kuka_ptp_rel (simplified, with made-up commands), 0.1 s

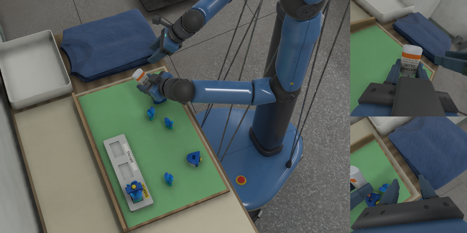R joints -35 -28 129 -35 -81 -120, 353 -177 101, 57 -29 -77, -43 -90 2, 52. L joints -22 -10 104 45 -58 -45, 426 -66 90, 32 -77 -55, -85 -49 20, 41. Torso joints 725. Base. Camera 731 958 1403, -22 -53 -82, -92 39 -1

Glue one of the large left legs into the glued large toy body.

R: PTP_REL {A1 0.05, A2 0.03, A3 -0.02, A4 0.02, A5 0.01, A6 -0.05}
L: PTP_REL {A1 -0.10, A2 0.07, A3 -0.09, A4 -0.04, A5 0.07, A6 0.07}
L: GRIP(36.3)
